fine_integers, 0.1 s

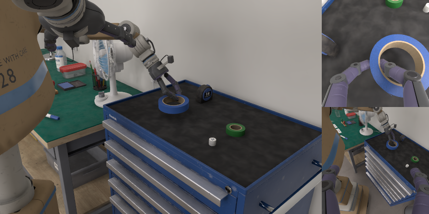R 290 -66 382, -5 84 -53, 100 9 4, 126, tips 0 -74 146, 0 74 147. L 436 466 61, 62 -24 -75, -36 -93 0, 10, tips 0 12 145, 0 -15 145. Camera 463 -619 513, -7 91 -42, 100 8 -1
28996,-6640,38227,-15182,-16959,-8837,12610,0,-7437,14613,0,7361,14675,43554,46620,6076,27745,-5189,10499,1045,0,1238,14537,0,-1468,14536

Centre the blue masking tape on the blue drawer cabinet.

28901,-6653,38261,-15168,-16954,-8862,12610,0,-7436,14613,0,7361,14675,48912,45916,6018,27793,-4927,10630,0,0,-390,13743,0,715,13546
